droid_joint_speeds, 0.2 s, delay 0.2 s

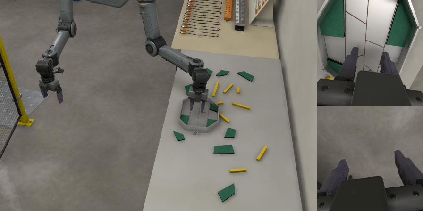R joints 13 -4 -17 79 -1 -92 18, 491 -101 59, 0 0 -100, 0 -100 0, 94. L joints 6 9 71 83 -38 -94 -24, 243 646 67, 1 1 -100, 18 -98 -1, 46. Torso joints 602. Base. Camera 1589 1041 1301, -68 -31 -66, -42 91 1

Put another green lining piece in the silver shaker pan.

[0.00, 0.00, 0.00, 0.00, 0.00, 0.00, 0.00, 0.00, -0.01, -0.30, 0.81, 0.42, -0.27, -0.05, -0.62, 0.32, 0.000, 0.000, 0.000, 0.00]
